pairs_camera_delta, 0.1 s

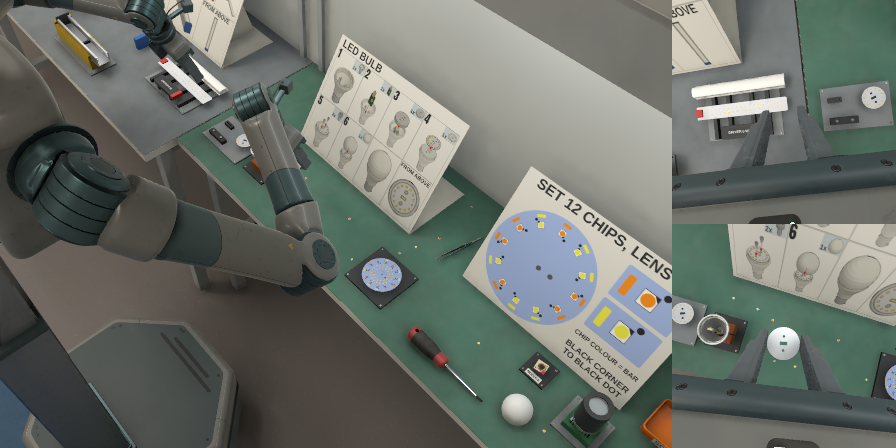R -93 -155 1548, 27 31 91, 76 52 -40, 48. L -373 -397 1724, 21 32 92, 67 64 -37, 40. Base. Camera 1277, 0 -61 -79

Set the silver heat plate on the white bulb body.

R: position x=-47 y=-32 z=+24 rotation rx=-0.1 ry=+2.6 rz=+4.3 grip=-10 | L: position x=-14 y=-15 z=+7 rotation rx=+1.4 ry=+0.8 rz=-0.6 | base forward=+0 left=+0 turn_left=+0.0
